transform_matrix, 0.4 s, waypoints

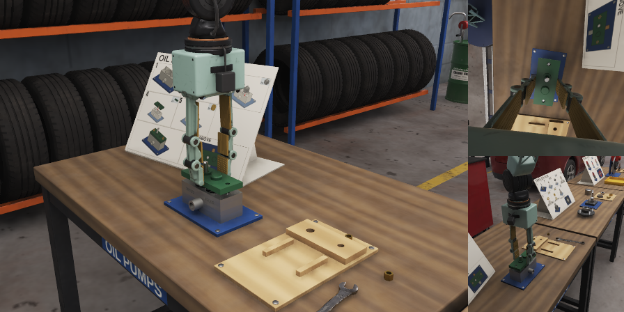R 726 272 99, 0 0 -100, 69 72 -1, 57. Base. Camera 873 -644 467, -10 93 -34, 99 11 -1
matrix: -0.722 0.692 -0.004 0.726 0.692 0.722 -0.004 0.272 0.000 -0.005 -1.000 0.099; gripper: 0.057
base: 0.000 0.000 0.000

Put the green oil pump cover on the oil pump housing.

matrix: -0.722 0.692 -0.003 0.726 0.692 0.722 -0.003 0.272 0.000 -0.004 -1.000 0.091; gripper: 0.048
